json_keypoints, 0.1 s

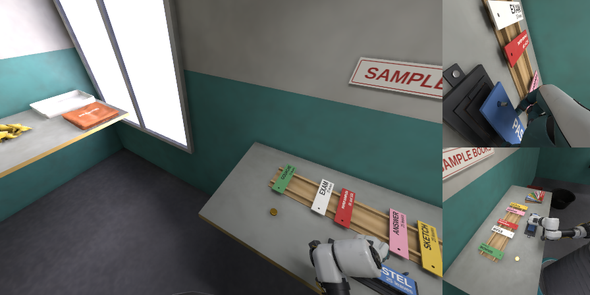R 319 -410 46, -23 -52 -82, 91 -42 1, 29, tips 15 16 124, 15 75 125, 6 45 63, -10 42 56, -22 42 51. Base. Camera 78 8 662, 76 11 -64, 14 -99 0
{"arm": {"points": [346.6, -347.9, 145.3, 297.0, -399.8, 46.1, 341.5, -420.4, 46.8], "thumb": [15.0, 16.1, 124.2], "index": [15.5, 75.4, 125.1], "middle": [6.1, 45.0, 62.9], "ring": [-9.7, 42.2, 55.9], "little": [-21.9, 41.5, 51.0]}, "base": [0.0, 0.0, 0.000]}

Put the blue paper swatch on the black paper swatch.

{"arm": {"points": [347.1, -347.8, 140.1, 304.3, -402.8, 40.9, 335.2, -417.2, 41.4], "thumb": [16.6, 34.5, 120.6], "index": [17.2, 57.9, 121.4], "middle": [6.1, 45.1, 63.0], "ring": [-9.8, 41.7, 56.4], "little": [-21.3, 40.8, 51.6]}, "base": [0.0, -0.1, 0.000]}
